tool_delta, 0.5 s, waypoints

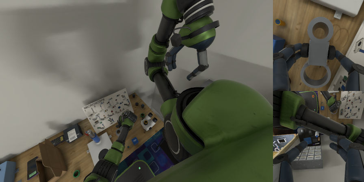R 157 198 280, 0 100 0, -59 0 81, 55, tips 0 -37 145, 12 35 147, -12 35 147. L -125 869 343, -13 98 -17, -76 1 65, 77, tips 0 47 145, 12 -48 146, -12 -48 146. Base. Camera 1707, 0 73 68, 100 0 0

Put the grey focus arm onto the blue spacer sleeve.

R500500500500500500501t500500500i500500500m500500500 L510502487527467428485t500464492i500533495m500531496 B500500500
